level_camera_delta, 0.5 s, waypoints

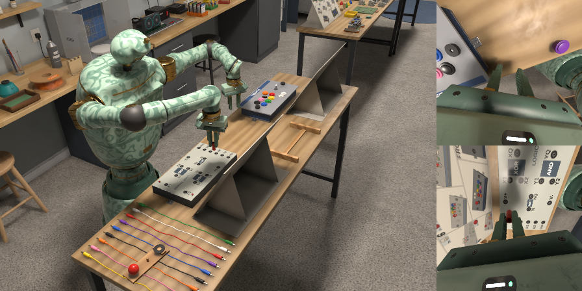R -61 878 1309, 0 100 1, -96 0 29, 13. L 32 941 1720, 0 100 0, -93 0 -37, 30. Base. Camera 1035, -3 56 83, 100 5 0

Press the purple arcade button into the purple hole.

R500500500500500500488 L412519399499500501500 B500500500
